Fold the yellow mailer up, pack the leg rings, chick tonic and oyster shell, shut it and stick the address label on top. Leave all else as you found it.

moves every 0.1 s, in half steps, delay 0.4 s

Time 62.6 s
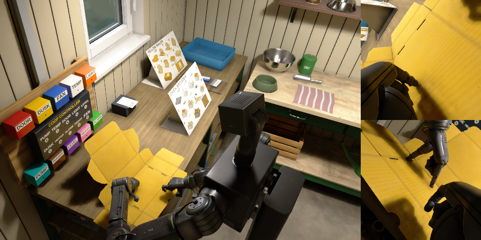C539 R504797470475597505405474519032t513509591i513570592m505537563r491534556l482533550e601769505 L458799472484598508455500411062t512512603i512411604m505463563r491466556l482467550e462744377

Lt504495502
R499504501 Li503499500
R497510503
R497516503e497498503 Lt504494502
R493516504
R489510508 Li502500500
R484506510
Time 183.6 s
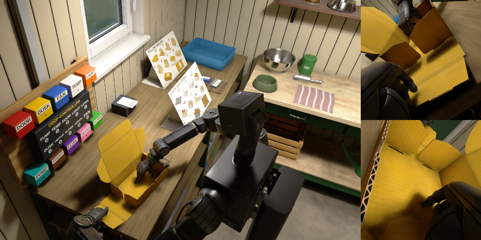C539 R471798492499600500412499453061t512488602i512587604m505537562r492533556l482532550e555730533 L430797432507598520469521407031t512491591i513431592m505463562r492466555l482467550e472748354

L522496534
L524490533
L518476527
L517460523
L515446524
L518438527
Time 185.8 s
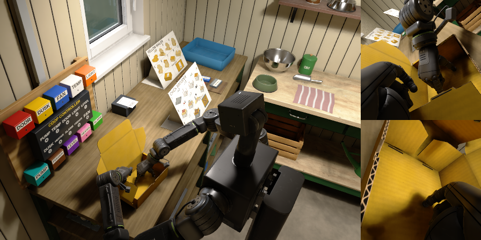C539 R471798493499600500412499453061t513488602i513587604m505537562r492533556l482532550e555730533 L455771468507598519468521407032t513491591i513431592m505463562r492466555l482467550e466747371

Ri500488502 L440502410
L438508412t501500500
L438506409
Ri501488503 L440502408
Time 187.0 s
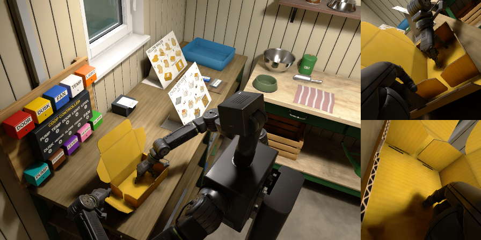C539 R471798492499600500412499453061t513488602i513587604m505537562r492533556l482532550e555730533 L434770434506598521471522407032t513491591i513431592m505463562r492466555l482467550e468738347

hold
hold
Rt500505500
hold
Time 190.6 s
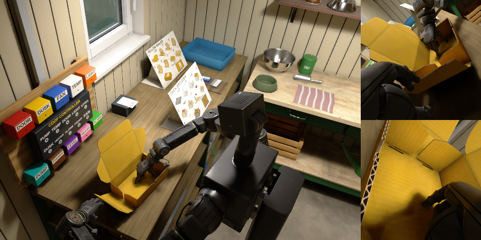C539 R471798492499600500412499453060t513489602i513587604m505537562r492533556l482532550e555730533 L428769420506597523476524406040t513464604i518409602m504416600r489424595l479435584e471734339

Li501496498m499495501r500495501l499496501
Lm499495501r500495501l500496501
Rt502505501 Lm500495500r500495501l500496501
Lm500495500r500495501l500496500
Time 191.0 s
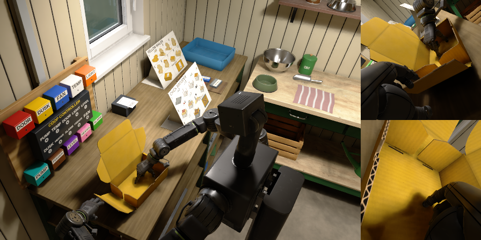C539 R471798492499600500412499453060t513489602i513587604m505537562r492533556l482532550e555730533 L428769420506597523476524406046t513464604i518403600m504409602r489419598l478430586e471734339

Li500499500m500494499r500495500l499496500
Lm500495499r500495500l499495500
Lr499495500l499496500
Lr499495499l499496499
Lm500499500r499495499l499496499
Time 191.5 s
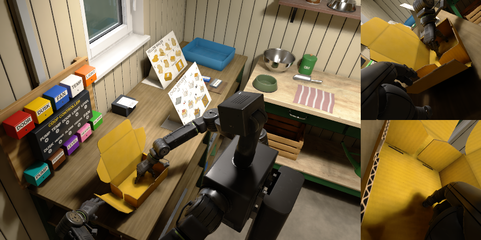C539 R471798492499600500412499453060t513489602i513587604m505537562r492533556l482532550e555730533 L428769420506597523476524406051t513464604i519400599m503402603r489411599l478424587e471734339

Lr500495499l499496499
Lr500496499l500497499
Lr500497499l500497499
Rt502505501 Ll500497499
L503508503
L503518503l499497499
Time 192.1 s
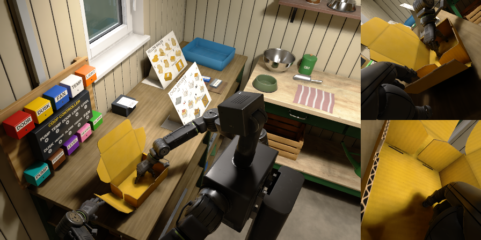C539 R471798492499600500412499453060t513489602i513587604m505537562r492533556l482532550e555730533 L428770420506597523476524406054t513464604i519399599m503396602r488401598l476415586e471734339

L503538506500502500500l499497499
L503558506l499497499
L510560518501502499500l499497498
Rt503505501 L522542534503502500500l499497498
L531510554506506500500
L538482567509512497500
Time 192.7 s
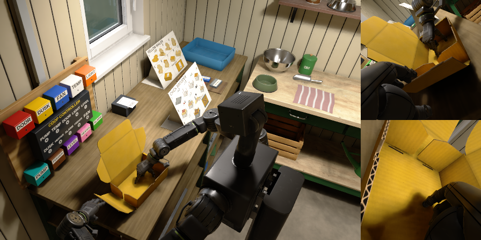C539 R471798492499600500412499453060t513489602i513587604m505537562r492533556l482532550e555730533 L429772421506597523476524406054t513464604i519399599m503396602r488399597l475410584e472735340

L540470575510516496500
L542470580510518496500
L542480582509520497500
L540494584509522497500i500498499e484522564
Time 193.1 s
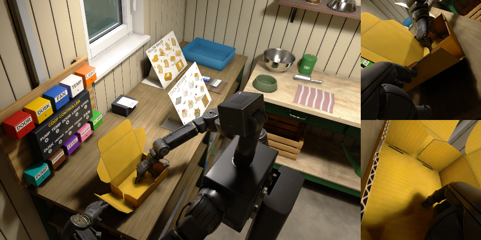C539 R471798492499600500412499453060t513489602i513587604m505537562r492533556l482532550e555730533 L431780425507597525474525407054t513464604i519399599m503396602r488399597l474406582e472740343

L539512582510524496500i500497498e487526569
L536530579510526496500i500499500e488526573
L533544571511524494500e491522568
L528556560511520494500i500501501m500500501e495520564
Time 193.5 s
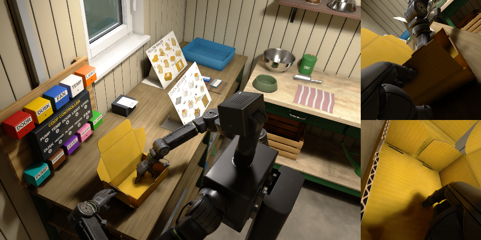C539 R471798493499600500412499453060t513489602i513587604m505537562r492533556l482532550e555730533 L438775438511595529466531411054t513464604i519399599m503396602r488399597l473406582e470744350

Rt503505501 L522560548506514497500m501500501
L521564538496510504500
L517558531486506508500m501501501
L514550523482502513500m501502501
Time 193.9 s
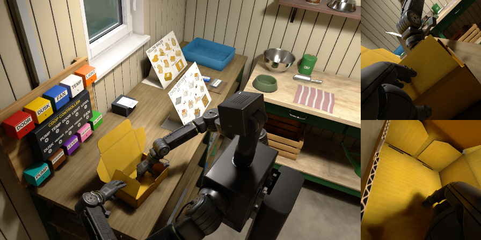C539 R471798493499600500412499453060t513489602i513587604m505537562r492533556l482532550e555730533 L445779452519593532454537419054t513464604i519398598m503396602r488399597l473406582e468748362

L508532514483500511500i500498499m501504501
L503518506i500496497m500505501
Lt501499499i500495496m499504500
Lt501498498i500499499m498504500
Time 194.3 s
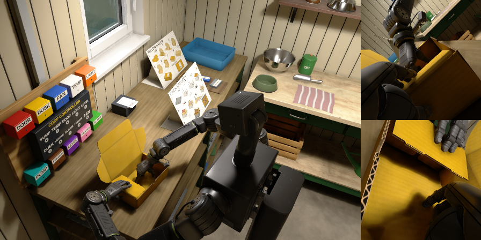C539 R471798493499600500412499453060t513489602i513587604m505537562r492533556l482532550e555730533 L448789459521593531448538423055t513464604i519399599m504395602r488399597l473406582e468751370

Lt501497498i500501501m497502500
Lt501497498m497501501
Lt501495498m498500502
Lt502495498i500501500m499502503
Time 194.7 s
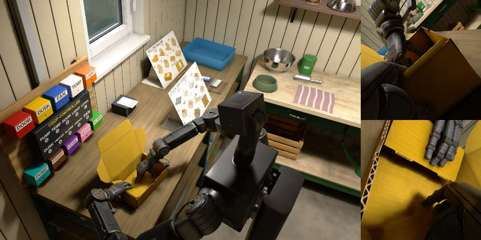C539 R471798493499600500412499453060t513489602i513587604m505537562r492533556l482532550e555730533 L449793460517595525447530421055t513465604i519397598m504397602r488399597l473406582e468751372

hold
L501500501t500500501i500502501m502503501r500502501
Lt499500502i499507504m502510503r501513505
Li499515506m501510503r501516506
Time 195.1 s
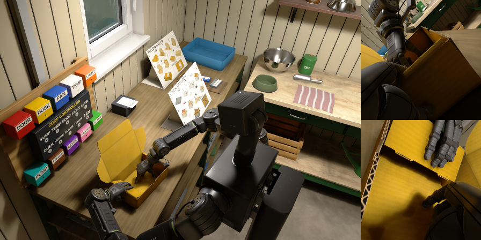C539 R471798493499600500412499453060t513489602i513587604m505537562r492533556l482532550e555730533 L449793460516596524447530421054t513464603i519398598m502396602r488399597l473406582e468751372

Lt499499501i500515506r499516505
Lt499497500i502516505m501505501r496516503
Lt500494498i504516503r494517502
Lt501492496i506517503r495517501
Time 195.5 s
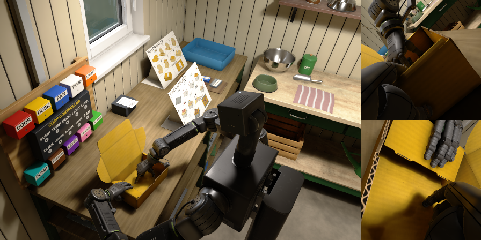C539 R471798493499600500412499453060t513489602i513587604m505537562r492533556l482532550e555730533 L449793460516596525447530421053t513465604i519400599m503399604r488402599l473406582e468751372

Lt499499497i504517501r497517500
Lt498505499i501517500r501516499
Lt498506499i498514499r504515498
Lt500501498r506514497
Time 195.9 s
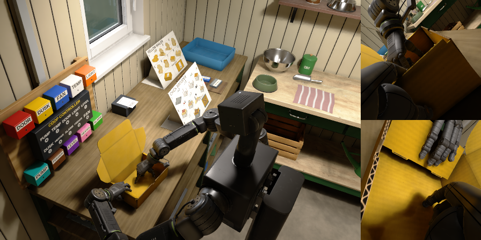C539 R471798493499600500412499453060t513489602i513587604m505537562r492533556l482532550e555730533 L449793460516596524447529421040t512465605i520419606m504408606r485420604l473406582e468751372

Lt502495499r507514497
Lt502495500
Lt503492500r505511499
Lt505487498
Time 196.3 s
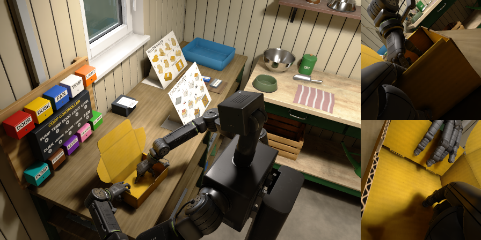C539 R471798493499600500412499453060t513489602i513587604m505537562r492533556l482532550e555730533 L449793461516596524447529421034t511468603i524435607m504408606r484435604l472406582e468751373

Lt506482495
Lt506479492r501511498
Ri500488503 Lt505481492
Lt503487495
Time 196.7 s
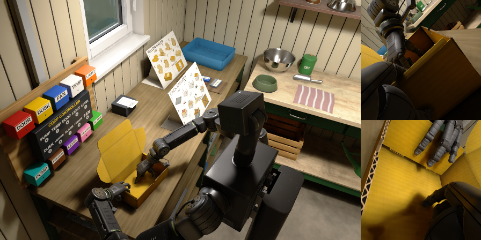C539 R471798493499600500412499453060t514489602i513587604m505537562r492533556l482532550e555730533 L449793461516596524446529421032t512467604i523437607m504408606r490438604l473406582e468751373

L504504499497500500500t501491496
Ri500489502 L503508500494500503500
L504516501489500508500
L504524501483500511500t500499499
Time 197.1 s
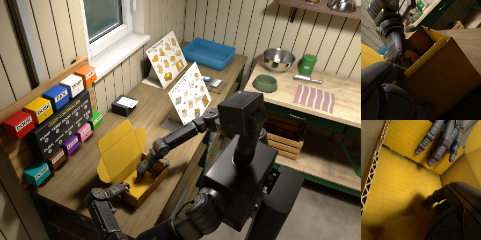C539 R471798493499600500412499453060t514489602i513587605m505537562r492533556l482532550e555730533 L449793461516596524446529421029t514464604i523436607m504408606r491437605l473406582e468751372

L506532503479500513500t500499498
L506536506477500514500
L504520504483500511500
L504506504t501492496i499505499l501500500
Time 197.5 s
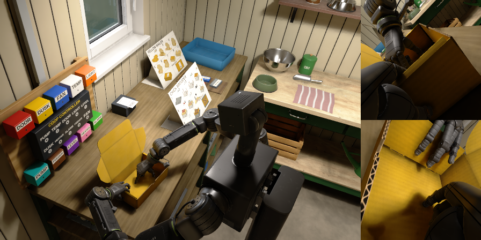C539 R471798493499600500412499453060t513489602i513587604m505537562r492533556l482532550e555730533 L449793461513597521446524420029t513464604i523437607m504408606r491438605l473406582e467750373

L504502504t502488495r501506499
L504502504t503484493r501507499
Lt500498501
Lt501495500r500507499l499500500
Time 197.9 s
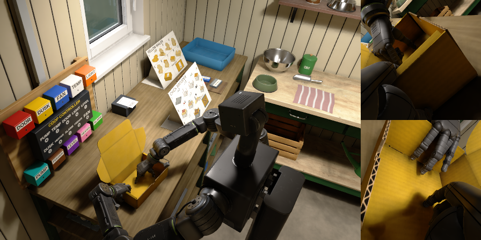C539 R471798492499600500412499453060t513489602i512587604m505537562r492533556l482532550e555730533 L449796461506599511444512418029t513466603i522442606m504408606r492445603l473406582e466749375

Lt501491499r501508498l498500500
Lt502486496r501508498l499500500
Lt502482493r501508498
Lt501484494r500509498l501500500
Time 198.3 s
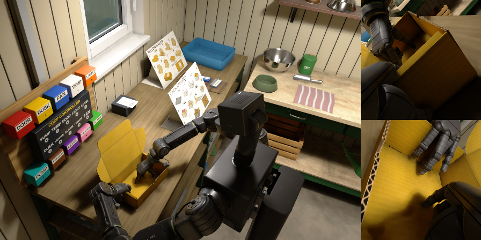C539 R471798492499600500412499453060t513489602i513587604m505537562r492533556l482532550e555730533 L449796461506599510444511418027t513466604i522444606m504408606r493446604l474406582e466749375

Lt500487495i499500500m500501499r499508498
Lt499490495i496510498m499510501r497509496
Lt498492496i496512497m499516502
Lt497493496i497512496m499516501
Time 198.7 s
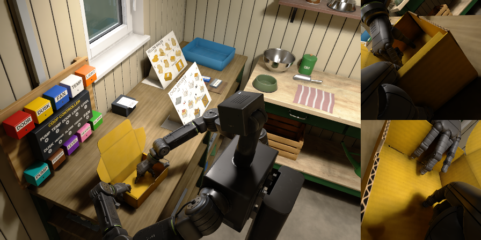C539 R471798492499600500412499453060t513489602i513587604m505537562r492533556l482532550e555730533 L449796461505599509444511418027t514465604i522444606m504408606r494448604l473406582e466749375

Lt499491496i499514494m499516499
Lt500488495i499514494m500516498r499507497
Lt502484493m500515497
Lt503480492m501513498r499507497
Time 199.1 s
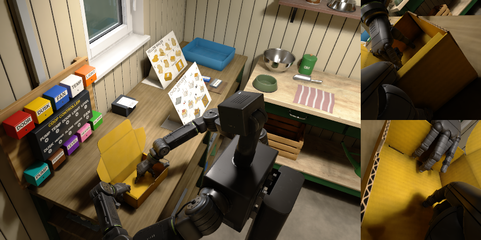C539 R471798492499600500412499453060t513489602i513587604m505537562r492533556l482532550e555730533 L450796461505599509444511418020t512467604i518450605m503420607r492450603l474406582e466749375

Lt504476490m500512498
Lt505473488m500511498r500508496
hold
hold
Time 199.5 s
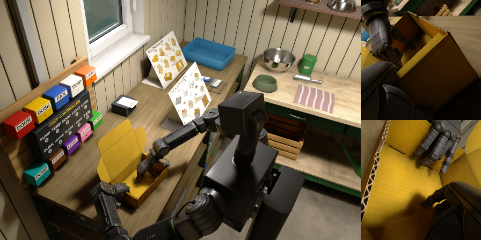C539 R471798492499600500412499453060t513489602i513587604m505537562r492533556l482532550e555730533 L450796461506599509444510418010t512468604i518451604m503439605r490451603l474406582e466749375

Lt501496499m501511496
Lt502494498
Lt503491497
Rt503508501i501485503 Lt503494499i500507498m500504498r500504498
hold
